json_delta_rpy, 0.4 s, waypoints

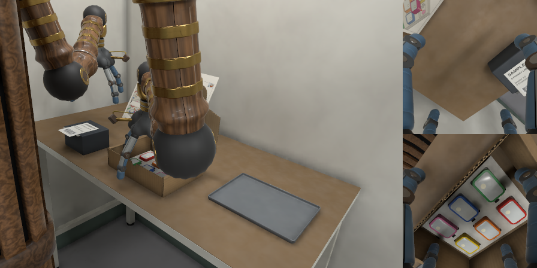R 387 48 844, 0 0 -100, 100 -1 0, 195, tips 0 -110 179, 110 0 179, 0 112 178, -110 0 179. L 476 440 967, 0 0 -100, 0 -100 0, 195, tips 0 110 179, 110 0 179, 0 -110 179, -110 0 179. Base. Camera -220 -588 1319, 75 54 -38, 61 -78 9

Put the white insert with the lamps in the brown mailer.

{"right": {"position": {"x": 0.0, "y": 0.0, "z": 52.0}, "rotation": {"roll": -0.1, "pitch": -0.1, "yaw": 0.0}, "thumb": {"thumb_x": 0.0, "thumb_y": 0.4, "thumb_z": 0.0}, "index": {"index_x": -0.5, "index_y": 0.0, "index_z": 0.3}, "middle": {"middle_x": 0.0, "middle_y": -0.4, "middle_z": 0.8}, "ring": {"ring_x": 0.0, "ring_y": 0.8, "ring_z": -0.3}}, "left": {"position": {"x": 0.1, "y": -0.4, "z": 0.3}, "rotation": {"roll": 0.0, "pitch": -0.1, "yaw": 0.0}}, "base": {"forward": 0.7, "left": 0.0, "turn_left": 0.0}}
